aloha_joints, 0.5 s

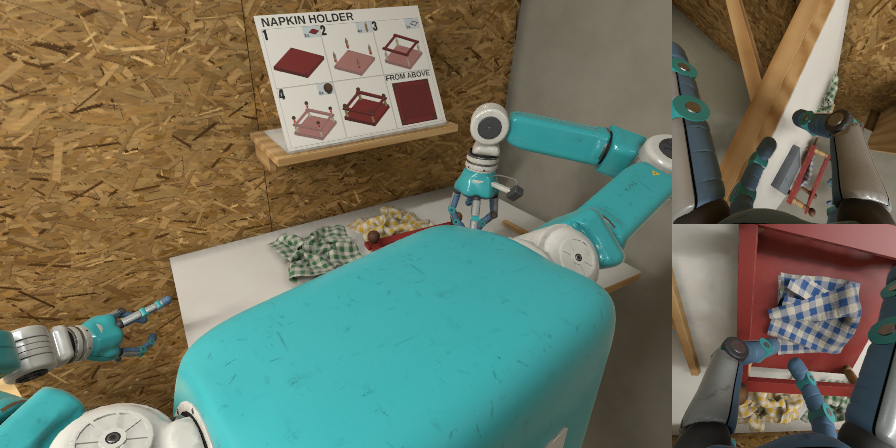R joints -40 96 62 129 113 -96 -3, 257 -428 164, 1 8 -100, 77 64 6, 15, tips 0 -15 123, 96 0 109, 0 14 123, -96 0 108. L joints 95 66 -123 99 -139 -24 101, 534 189 34, 36 -80 -49, 86 9 50, 26, tips 0 20 123, 94 0 110, 0 -20 123, -92 0 112. Torso joints 377. Base. Camera -207 231 603, 72 -50 -49, -59 -81 -4
[1.664, 1.146, -2.144, 1.722, -2.418, -0.410, 1.769, 0.21, 0.000, 0.020, 0.123, 0.094, 0.000, 0.110, 0.000, -0.020, 0.123, -0.092, 0.000, 0.112, -0.695, 1.678, 1.078, 2.257, 1.980, -1.683, -0.061, 0.12, 0.000, -0.015, 0.123, 0.096, 0.000, 0.109, 0.000, 0.014, 0.123, -0.096, 0.000, 0.108, 0.377, 0.000, 0.000, 0.000]

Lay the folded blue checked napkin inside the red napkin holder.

[1.665, 1.146, -2.144, 1.721, -2.418, -0.411, 1.769, 0.21, 0.000, 0.020, 0.123, 0.097, 0.000, 0.107, 0.000, -0.020, 0.123, -0.096, 0.000, 0.108, -0.754, 1.698, 1.112, 2.234, 1.977, -1.664, 0.270, 0.13, 0.000, -0.015, 0.123, 0.096, 0.000, 0.108, 0.000, 0.015, 0.123, -0.097, 0.000, 0.108, 0.377, 0.000, 0.000, -0.001]
